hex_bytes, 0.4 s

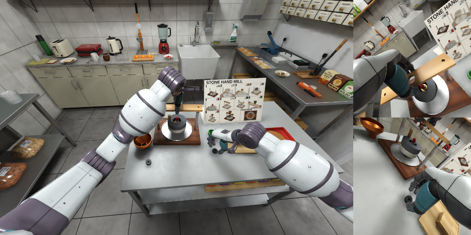R 221 638 418, 0 100 -1, -50 1 86, 38, tips 21 29 153, 34 87 154, 9 87 155. L 4 471 575, -1 100 -1, -1 -1 -100, 46, tips 22 -24 153, 34 -90 155, 9 -90 155. Base. Head 1 44. Camera 688, 0 69 72, 100 0 0

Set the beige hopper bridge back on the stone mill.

800800800800800800AE38008008008008008008008008008027FC879800800800BC1800800800800800800800800800800800800800800
